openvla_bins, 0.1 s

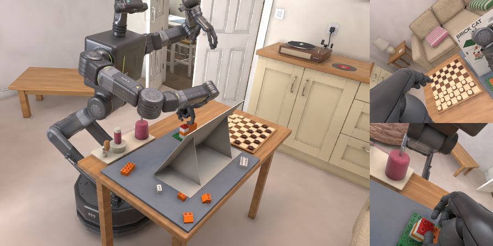R -1 0 1404, -13 91 39, -72 -36 60, 14, tips 17 25 107, 18 64 108, 6 44 74, -10 40 66, -21 39 59. L 90 -403 1470, -8 87 48, -84 -32 43, 96, tips 15 12 123, 21 -106 124, 4 -106 125, -13 -107 122, -28 -104 102. Base. Camera 785, 8 -87 -49

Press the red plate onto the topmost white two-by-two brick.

128 129 128 131 129 127 22 128 129 128 128 127 128 128 128 128 128 128 128 128 128 128 128 128 128 128 128 128 255 128 128 128 128 128 128 128 128 128 128 128 128 128 128 128 128 128 128
